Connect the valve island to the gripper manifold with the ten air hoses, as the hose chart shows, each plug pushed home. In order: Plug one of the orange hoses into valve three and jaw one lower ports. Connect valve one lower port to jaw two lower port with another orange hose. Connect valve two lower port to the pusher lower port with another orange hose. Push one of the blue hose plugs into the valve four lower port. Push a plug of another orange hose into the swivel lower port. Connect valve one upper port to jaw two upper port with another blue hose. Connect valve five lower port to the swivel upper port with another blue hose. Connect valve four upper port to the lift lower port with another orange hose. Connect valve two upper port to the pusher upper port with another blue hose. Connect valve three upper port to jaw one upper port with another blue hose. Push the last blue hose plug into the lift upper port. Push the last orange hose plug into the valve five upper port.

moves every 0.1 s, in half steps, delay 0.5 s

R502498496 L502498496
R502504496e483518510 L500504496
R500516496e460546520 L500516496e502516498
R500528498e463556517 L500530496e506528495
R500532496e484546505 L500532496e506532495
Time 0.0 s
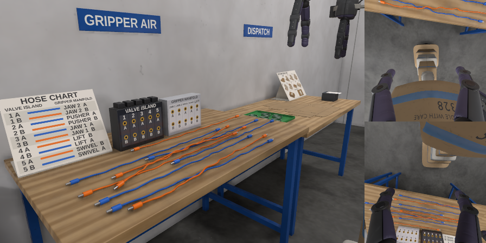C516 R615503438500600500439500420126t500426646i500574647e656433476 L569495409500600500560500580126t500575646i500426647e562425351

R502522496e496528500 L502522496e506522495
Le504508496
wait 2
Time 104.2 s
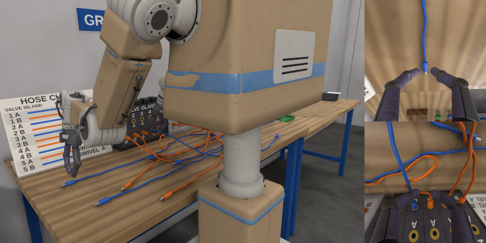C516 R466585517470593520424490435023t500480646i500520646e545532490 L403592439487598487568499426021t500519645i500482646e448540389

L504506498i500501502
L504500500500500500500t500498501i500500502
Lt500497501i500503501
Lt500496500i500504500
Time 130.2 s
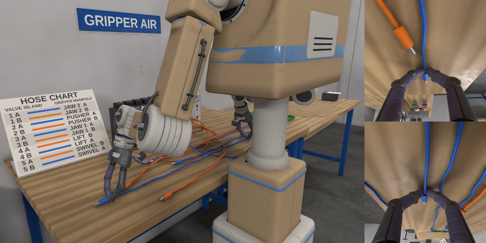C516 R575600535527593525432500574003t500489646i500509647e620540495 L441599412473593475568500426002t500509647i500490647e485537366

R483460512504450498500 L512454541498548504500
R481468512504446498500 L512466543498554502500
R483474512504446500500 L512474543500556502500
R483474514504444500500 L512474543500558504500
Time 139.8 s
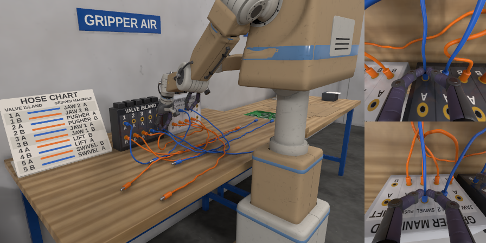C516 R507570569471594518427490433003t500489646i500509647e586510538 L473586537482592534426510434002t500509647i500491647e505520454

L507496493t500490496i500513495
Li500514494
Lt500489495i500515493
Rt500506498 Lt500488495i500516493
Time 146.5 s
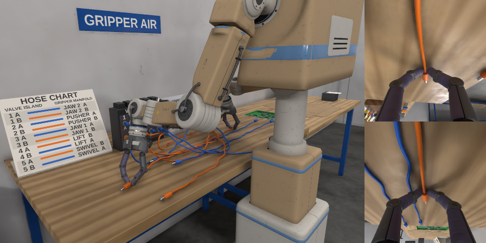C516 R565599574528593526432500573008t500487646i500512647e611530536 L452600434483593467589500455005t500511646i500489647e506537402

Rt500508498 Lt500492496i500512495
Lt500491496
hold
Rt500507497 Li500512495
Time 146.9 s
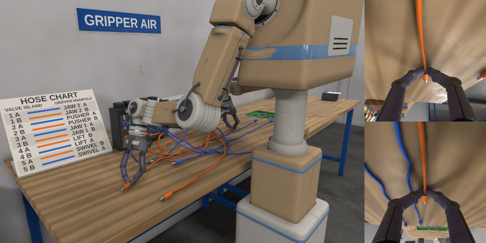C516 R565599574528593526432500573003t500489646i500509647e611530536 L451599434483593467589500455002t500510647i500491648e505537402

hold
hold
R502488500 L504484500
R502472500500498500500 L504464502502502500500
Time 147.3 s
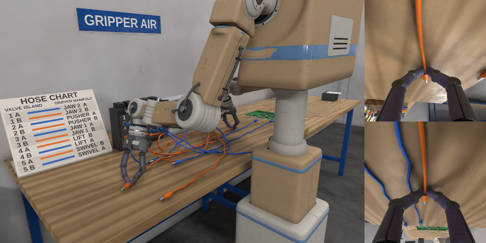C516 R565599574528593525432500573003t500490647i500509647e611530536 L451599434483593467589500455002t500509647i500491648e505537402

R500458498500490500500 L505444510502512500500
R498450496500480500500 L510436523500522502500
R490446497500470500500 L520440548501536506500
R482444498500462500500 L527446572503546508500
R478452496498458498500 L528460582502550504500
R474456496498456498500 L530470584500552500500
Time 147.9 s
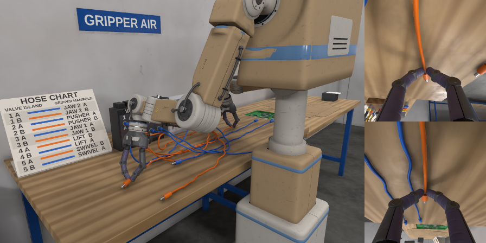C516 R565596574527593526431500572003t500490646i500509647e611530535 L452595435483593468589500454001t500509647i500491648e505537401

R472462497500456500500 L529476578498552496500
R470466497500456500500 L527478574495554494500
R469468495500456500500 L525478574497556494500
R469470495500458500500 L524478570498554496500
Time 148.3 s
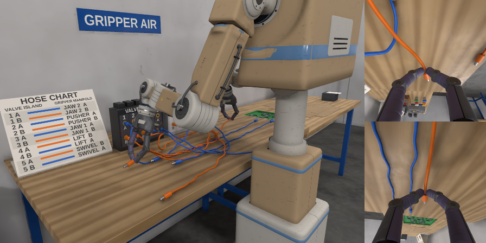C516 R561585574520593532415500553003t500490646i500509647e613532534 L455583446471593476572505431001t500509647i500491648e504536400

R469472495498458500500 L524476568500554498500
R470472497498456500500 L524478568502554498500
R470472497500456500500 L524478568502554500500
R468474497500456502500 L524476570500554500500i500513495
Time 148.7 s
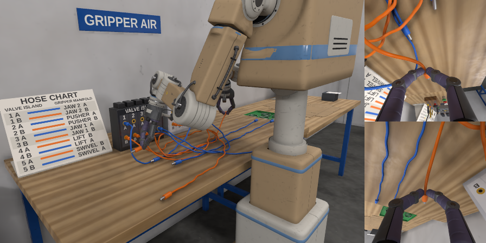C516 R554577573509593536403501523003t500490646i500509647e612532533 L461578464466593486539501408001t500509647i500491648e504537408

R464482499498458502500 L524476570500552500500
R460490502498456500500 L525476574502554500500
R461506508500456500500 L525474578502554500500
R465522513500456500500 L526474582502554500500
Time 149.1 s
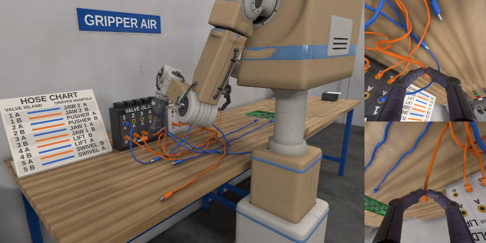C516 R547572572498593536400501491003t500490646i500509647e609531532 L465574479465593500500500400001t500509647i500491648e506537415

R471538517500456502500e501472550 L524476590500552500500
R478548518498460502500e507470554 L517482595500546500500
R486552517498474500500 L502496584500534500500t500491496i500513494
R489544515498486502500 L488510565502522500500t500490495i500514493
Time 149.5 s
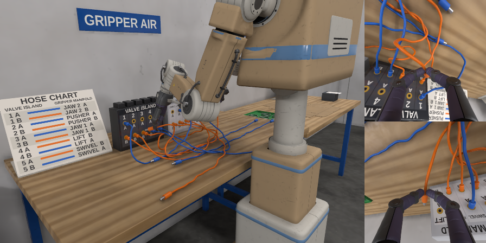C516 R538569573486593533408501460003t500490646i500509647e605529532 L470569495467593514462500408001t500509647i500492648e509537425

R493532509500494502500 L480516542t500489495i500516493
R495522507 L480514524t500488495i500517492
R498510502 L487508507502500500500t500487494i500518491
R502502500 Lt500486494i500519491
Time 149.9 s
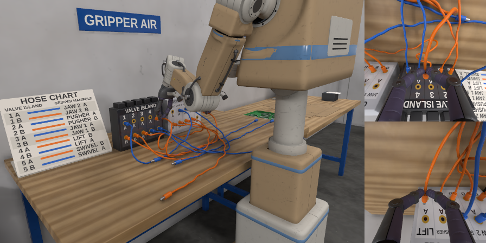C516 R532579576477594527424501435002t500490646i500509647e605524541 L474566515474594524431500427001t500509647i500492648e511533439

Lt500488495i500517492
L502498498t500491497i500512495
hold
Lt500491496
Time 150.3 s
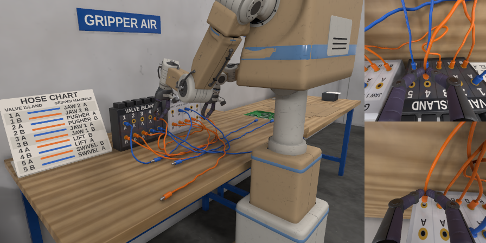C516 R529586579476594526427501431002t500490646i500509647e605521544 L471569524476594526426500432001t500509647i500492648e507527446

hold
hold
hold
hold
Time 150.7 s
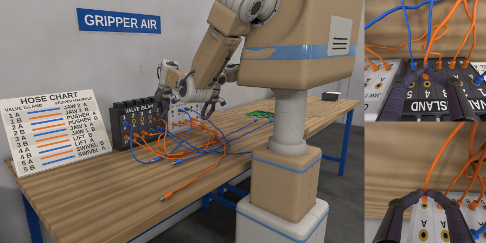C516 R529586579476593526427500432002t500490646i500509647e605521544 L470570524476593527426500432001t500509647i500492648e507527446

L500496496
L499496494
hold
hold
hold
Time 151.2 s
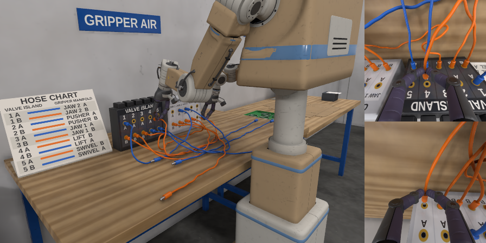C516 R529586579476593526427500432002t500490646i500509647e605521544 L470570524476593527426501432001t500509647i500491648e507527446

R496498502 L496490502
R491500509 L492484505
R489498511 L491486507
R491496509 L491494507
R493494507 L493500507505500506500
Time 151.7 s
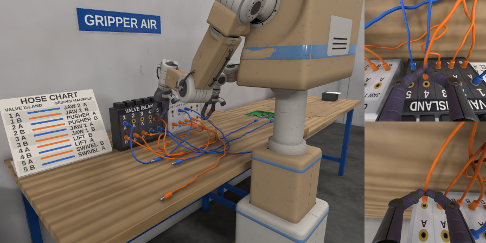C516 R529586579476593526427500432002t500490646i500509647e605521544 L470569524476593527426501432001t500509647i500491648e507527446

R494494505498498500500 L496504502509500509500
L500504498509500507500
R500494500500500500500
hold
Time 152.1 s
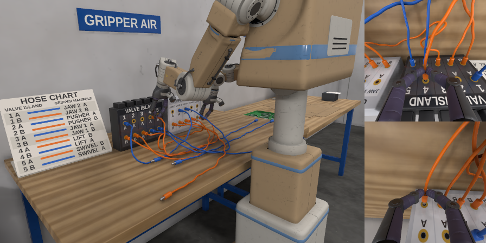C516 R527586581476594526427500432002t500490646i500509647e603519545 L468568525476593527427501432001t500509647i500491648e506526447

L500496500
L500496500
R498496504500500500500 L498500500504500504500
R497496506 L496504502507500507500
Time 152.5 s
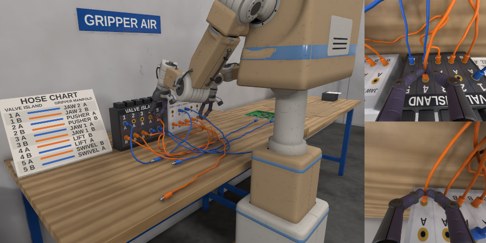C516 R526586582476594525428500431002t500490646i500509647e601517546 L467569526472591531426500432001t500509647i500491648e504527445

R493496509500500498500 L493502507507500505500t500490495i500515493
R491496511 L491500509t500488495i500517492
R489496511 L489498511t500490496i500514494
R491494511500500502500 L491496509
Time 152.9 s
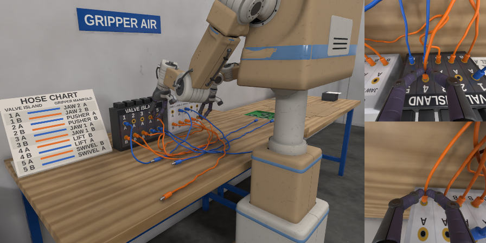C516 R526586582476594525428500431002t500490646i500509647e600517546 L467569526472591531426500432001t500509647i500491648e504527445

R489490513 L489492511t500491497i500512495
R487490513 L489494513
R487494513 L487496513
R487496515 L487498513502500502500t500492496
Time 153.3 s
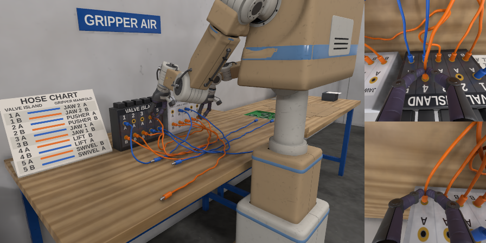C516 R525587583478594524428501431002t500490646i500509647e597514546 L466570527469589534426500432001t500509647i500492648e503527443

R493498509 L491498509
R496496502 L498498500
R500496500 L500498498
R502496498 L504498496
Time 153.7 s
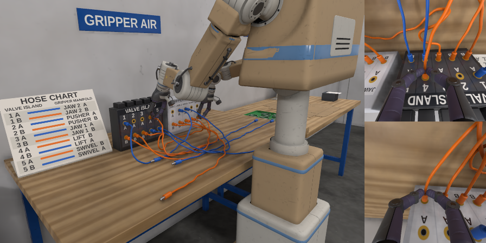C516 R524586584477594524428500431002t500490646i500509647e595512546 L465569528470589533426500433001t500509647i500491648e502525445

R506496495 L505496491
R507496491 L507496489
R507496491 L507496491t500491496i500513494
Lt500490496i500515494
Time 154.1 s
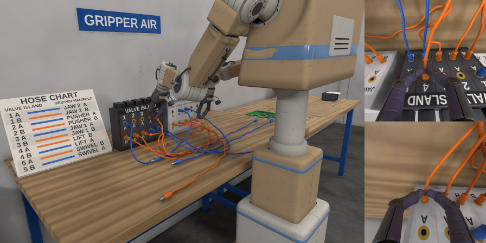C516 R524586584477594524428500431002t500490646i500509647e595512546 L465570529469589534426500433001t500509647i500491648e502525445

Lt500489495i500516493
Lt500488495i500517492
Lt500487494i500518491
R506494495t500504498i500493497 L504496496t500491496i500513494
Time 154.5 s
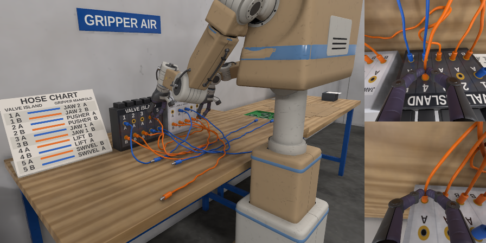C516 R524586584477594525428500431002t500490646i500509647e597514546 L465570528469589534426500433001t500509647i500491648e503527443

R504492498t500497499i500502499 L502494498t500501498i500500497
R505478493t500491500i500509500 L507480493t500510499i500490499
R509458489t500489500i500511500 L513464485t500511499i500488499
R516440480498508500500 L515464464500490498500t500510500
R524422476494520501500i500505500 L515472440499480494500
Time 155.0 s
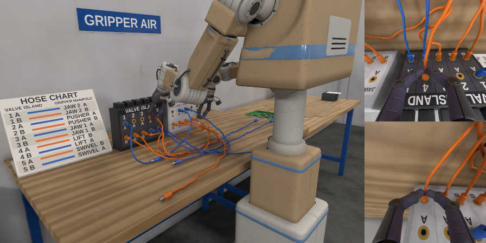C516 R524586584476594525428500431002t500490646i500509647e598515546 L465569528469588535426500433000t500509647i500492648e503527443

R542414478492532501500t500499500 L494484416499468490500i500498500
R563418490490542499500 L471494400499458486500
R585454510490552497500 L459500399497450484500
R599494525488556497500 L455500406496446482500
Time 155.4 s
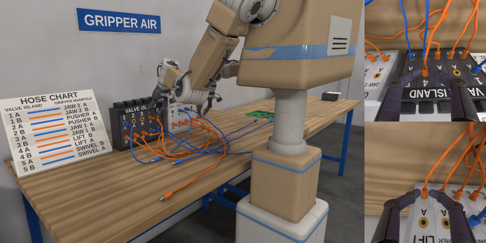C516 R526580583477594525427500431019t500481646i500517647e599516546 L467565526469589534427500432018t500518646i500484646e504528443

R600520535488556497500 L458502413496446482500
R596528537488556497500 L460502417497446484500
R592530536488556499500 L460508419497446484500
R587530532490556499500 L461514421499446484500
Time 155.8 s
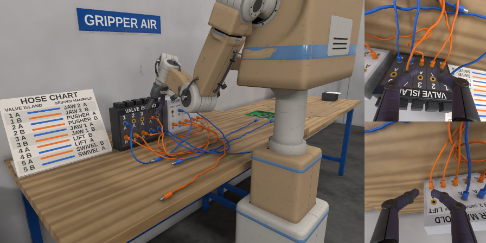C516 R536564580481595525412495452024t500479646i500520646e598521539 L464562508468591526446506416024t500521646i500480646e508533436

R585530530490554499500 L465524425499448484500
R589532532490556499500 L463532425497446484500
R592534536490556499500 L463540425497446484500
R594534538490556499500 L463548425499448484500
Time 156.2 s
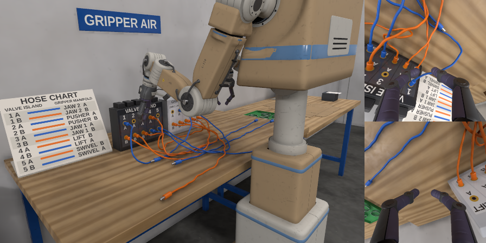C516 R557569588492597521401493492024t500479646i500520646e602526534 L455563489473595513483509402024t500521646i500480646e508535431

R598536537490550501500 L463552425499452486500
R602538539490548501500 L463556421499452488500
R594534536492540501500 L465552425499460490500
R579528529496530500500 L470544434499470492500
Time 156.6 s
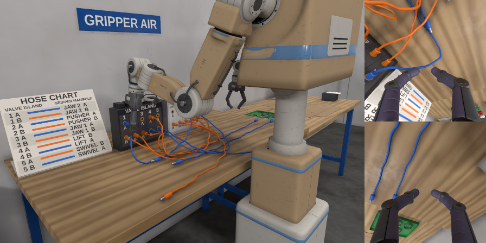C516 R575576595499599515406495533024t500479646i500520646e610530536 L447570473482598503523507403024t500521646i500480646e505535427

R562520522498516500500 L475534448498482496500
R546514516500506498500 L483524463
R525506508 L492512479500500500500
R510500501
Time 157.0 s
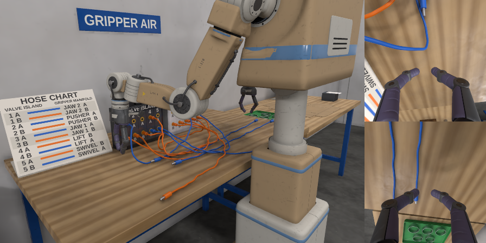C516 R596585603503600506424499565024t500479646i500520646e621530541 L439582457493600498557502418024t500521646i500480646e501534424

L500498496
hold
hold
hold
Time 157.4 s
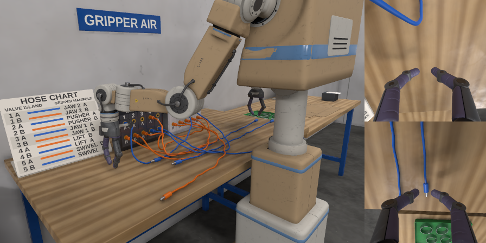C516 R608590608504600503432500573024t500479646i500520646e628529546 L434589447497600496565499424024t500521646i500480646e498533421

hold
R493506493509496491500t500503500i500497500
R487516487520492482500t500503499i500496499
R485520485524490478500t500503500i500497500
R487520487524490478500t500504499i500493498
R491524491522490482500t500499500i500501500
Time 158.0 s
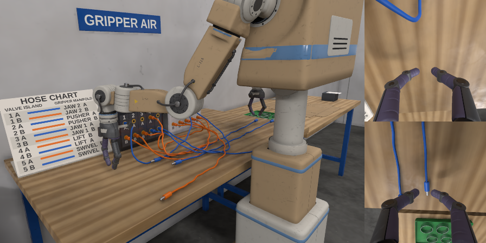C516 R608590608504600504431500573024t500479646i500520646e629529546 L433590447497600496565500424024t500521646i500480646e498533421

R495526492517492486500t500500501i500501501
R499524494t500499501
R502516498t500504501i500497501
Rt500505500i500495500
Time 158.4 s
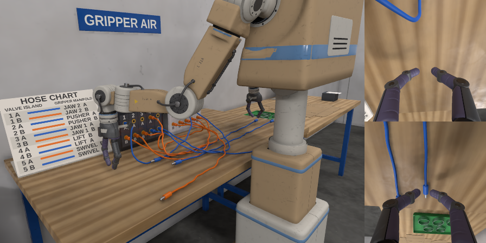C516 R606593607517597518427500569018t500482646i500517646e633531543 L433590447497600496565500424024t500521646i500480646e498533421

Rt500506500i500494500
Rt500506500i500494500
Rt500506500i500495500
Rt500506500i500494500
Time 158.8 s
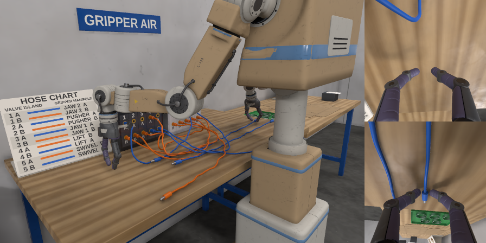C516 R605599606524593528425500566018t500483646i500517647e637530544 L433590447497600496565500424024t500521646i500480646e498533421

Rt500502499i500497499
Rt500508497i500489496
Rt500509496i500488495
hold
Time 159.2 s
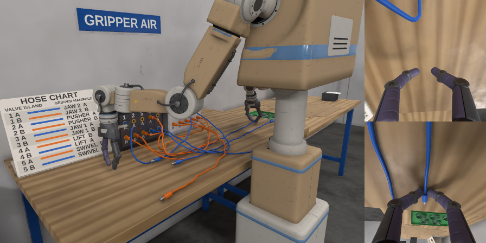C516 R605599606524593528424500566005t500489647i500511647e637530544 L433590447497600497565500424024t500521646i500480646e498533421

hold
R491490489
R480482476
R466482459
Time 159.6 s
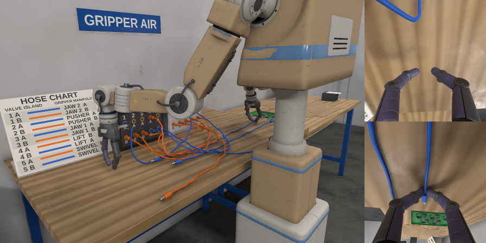C516 R605599606524593528424500566003t500490647i500509647e637530544 L433590447497600497565500424024t500521646i500480646e498533421

R457488448
R448492438
R450494438
R448496438
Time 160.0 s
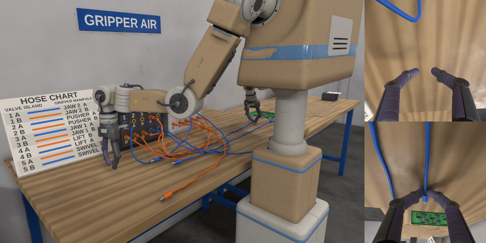C516 R603598605524593528424500566002t500490647i500509647e637531544 L433590447497600496565500424024t500521646i500480646e498533421

R446496437
R446496437
R448496438
R452496440
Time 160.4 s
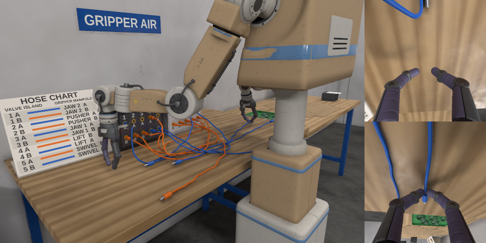C516 R594596594524593528424499566002t500490647i500510647e634533539 L433590447497600496565500424024t500521646i500480646e498533421

R455496444
R464496453
R475496466
R488496483498500502500
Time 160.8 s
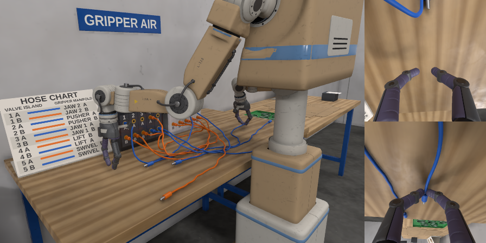C516 R582596580524593528425499566003t500490647i500510647e629535535 L433590447497600496565500424024t500521646i500480646e498533421

hold
R502498498
R502498498500500500500
hold
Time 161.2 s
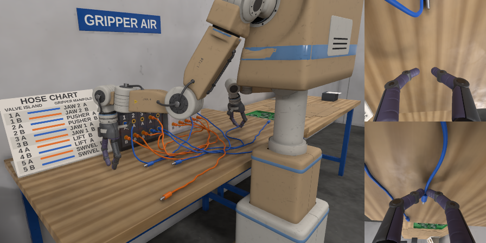C516 R573596569524593528425499566003t500490647i500510647e623536531 L433590447497600497565500424024t500521646i500480646e498533421

hold
L520488504
L539480510
L558472517500498500500
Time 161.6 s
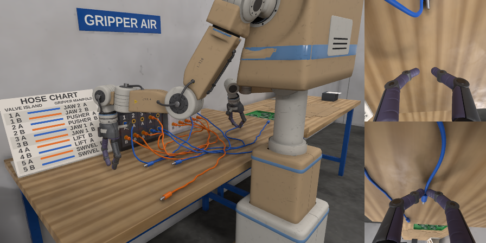C516 R571596568523593528425499566003t500490647i500510647e622536531 L433590447497600497565500424024t500521646i500480646e498533421

L572466521500498500500
L579468529500496500500
L584474542500494500500
L575490555
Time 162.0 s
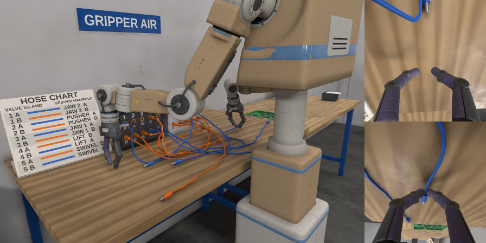C516 R571596568523593528425499566003t500490647i500510647e622536531 L436589447497600497565500424024t500521646i500480646e499533421

L566506564500496498500
R502498500 L550522564500496498500
L533530555
L520528540
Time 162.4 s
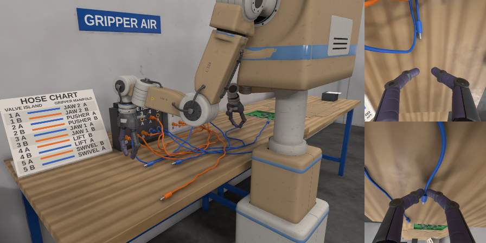C516 R572596568523593528425499566003t500490647i500510647e622536531 L451582453496600497567501426024t500521646i500480646e508538418

L512522525
L507512511
hold
hold
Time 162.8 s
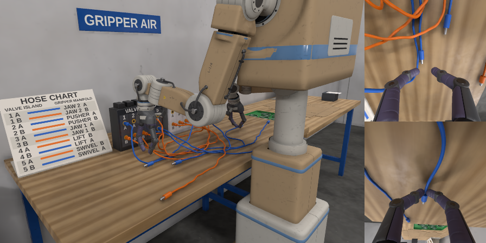C516 R572596568523593528425499566003t500490647i500510647e621536531 L463585466496600496569500428024t500521646i500480646e512539420

hold
hold
L499514494500498500500
L499530490
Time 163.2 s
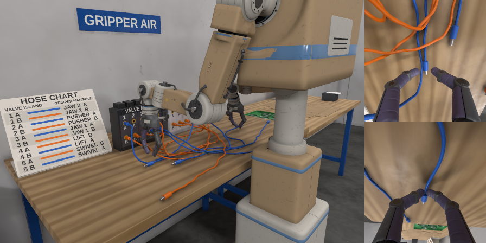C516 R572596568523593528425499566003t500490647i500510647e622536531 L465590471496600496569500428024t500521646i500480646e513539423

L501532490
L503524494
L509512489
L518502482
L522498478
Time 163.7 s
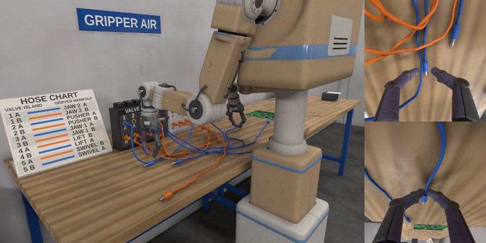C516 R572596568523593528425499566003t500490647i500510647e622536531 L465592470496600496570500428024t500521646i500480646e513539423

L522498482498500504500t500497500i500503500
L520498504485500515500t500497499i500505498
L518498522474500526500t500494498i500509497
L512506519480500522500t500494498i500510497
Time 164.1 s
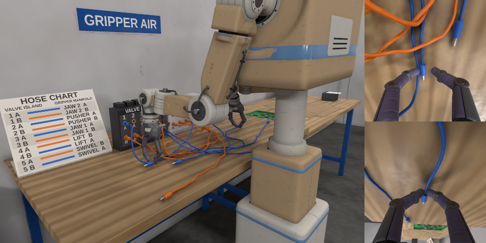C516 R572596568523593528425499566003t500490647i500510647e622536531 L466597468496600496570500428024t500521646i500480646e515539422

L507512507t500494498i500509497
Lt500499502i500499503
Lt500500502i500493503
L502498500500500500500t500500502
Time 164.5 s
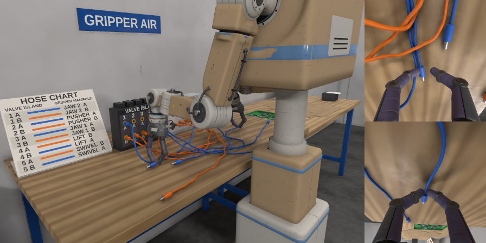C516 R572596568523593528425499566003t500490647i500510647e622536531 L470597467489599489570500428018t500518645i500483646e515540417

Lt500497501i500494502
Lt500496500
Lt500495500
Lt500495500
